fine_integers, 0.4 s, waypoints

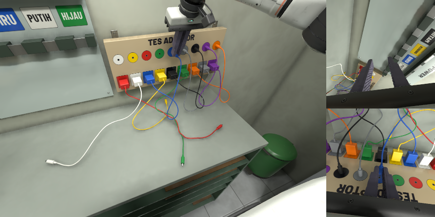R 658 -296 274, 44 -1 -90, 3 100 0, 11. L 488 360 246, 86 -50 -12, 37 45 81, 40. Base. Head -22 43. Camera 147 -31 495, 68 -27 -68, -38 -93 0
65787,-29561,27429,417,26894,-106,1060,48754,36021,24561,11475,12550,3197,3971,0,0,0,-3850,7522

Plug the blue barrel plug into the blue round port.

66987,-29594,27537,410,26902,-108,16,48760,36028,24563,11471,12549,3197,3971,16,-5,1,-3839,7521
